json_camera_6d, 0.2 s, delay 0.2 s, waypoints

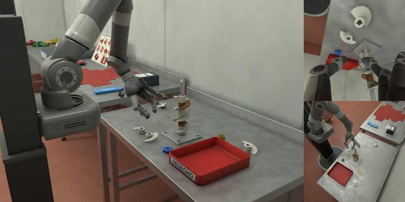R -9 47 1303, 53 84 3, 48 -34 81, 44, tips 0 -34 176, 30 122 159, 0 32 178, -30 124 158. Camera 610, -1 -94 -33
{"arm": {"position": [-0.009, 0.047, 1.303], "rotation": [-0.692, 0.416, 0.590, 0.484, -0.338, 0.807], "gripper": 0.044, "thumb": [0.000, -0.034, 0.176], "index": [0.030, 0.122, 0.159], "middle": [0.000, 0.032, 0.178], "ring": [-0.030, 0.124, 0.158]}}

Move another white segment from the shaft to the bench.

{"arm": {"position": [0.021, 0.007, 1.295], "rotation": [-0.713, 0.429, 0.554, 0.429, -0.358, 0.829], "gripper": 0.044, "thumb": [0.000, -0.035, 0.176], "index": [0.030, 0.124, 0.157], "middle": [0.000, 0.033, 0.178], "ring": [-0.030, 0.125, 0.157]}}
